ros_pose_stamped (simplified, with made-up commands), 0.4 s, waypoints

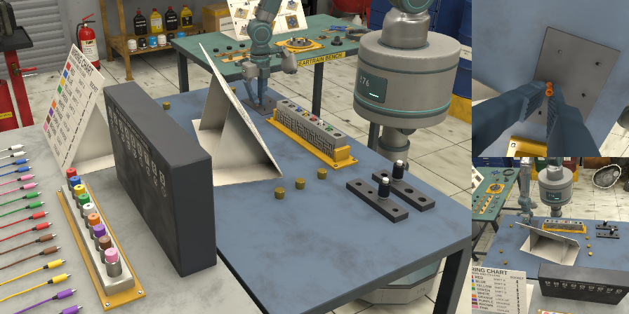R 516 -165 24, -1 0 -100, -100 -1 1, 8. Base. Camera 1344 1219 726, -40 -77 -50, -88 48 -2
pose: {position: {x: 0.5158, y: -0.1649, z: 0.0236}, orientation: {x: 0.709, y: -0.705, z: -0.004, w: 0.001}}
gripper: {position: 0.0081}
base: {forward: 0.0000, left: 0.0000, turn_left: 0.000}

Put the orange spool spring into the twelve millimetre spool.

pose: {position: {x: 0.5160, y: -0.1651, z: 0.0461}, orientation: {x: 0.709, y: -0.705, z: -0.003, w: 0.001}}
gripper: {position: 0.0002}
base: {forward: 0.0000, left: 0.0002, turn_left: 0.000}
